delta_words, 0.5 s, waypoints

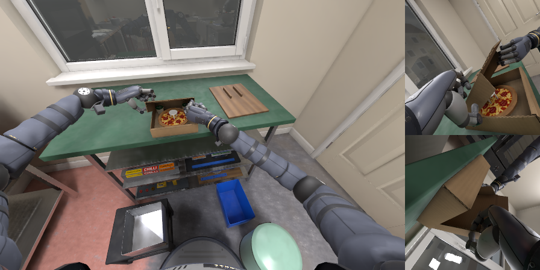R -41 329 517, -16 -16 98, -99 0 -16, 0, tips 18 36 107, 20 51 108, 6 45 63, -10 43 56, -22 42 50. L -230 342 519, 54 79 28, -64 61 -47, 22, tips 17 -21 106, 17 -73 108, 6 -44 74, -10 -40 66, -22 -39 60. Base. Head 0 46. Camera 445, 0 72 70, 100 0 0

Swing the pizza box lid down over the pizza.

R right 0 tipaway 0 open 10t500492500i499511500m500498507r500499504l501498505 L right 0 close 1t500500500i500500500m500500500r500500500l500500500 B500500500
